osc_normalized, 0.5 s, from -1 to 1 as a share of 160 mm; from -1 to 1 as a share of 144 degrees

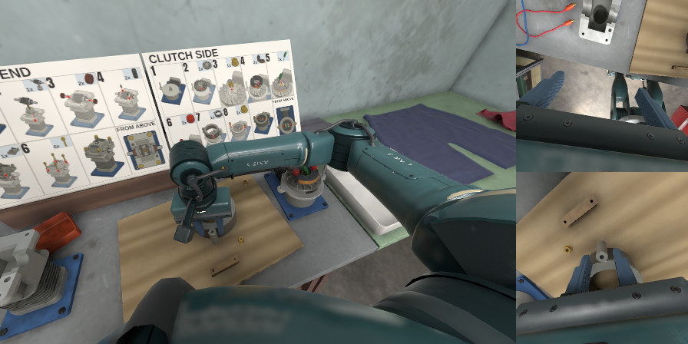R 373 -18 880, 0 0 -100, 23 97 0, 34. L 299 330 1127, 0 0 -100, 0 -100 0, 110. Base. Camera 105 -30 1309, 66 -27 -70, -37 -93 0

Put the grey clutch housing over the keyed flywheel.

[-0.003, -0.003, -0.170, 0.000, 0.000, 0.000, 0.38, 0.000, 0.000, 0.000, 0.000, 0.000, 0.000, -1.00, 0.000, 0.000, 0.000]
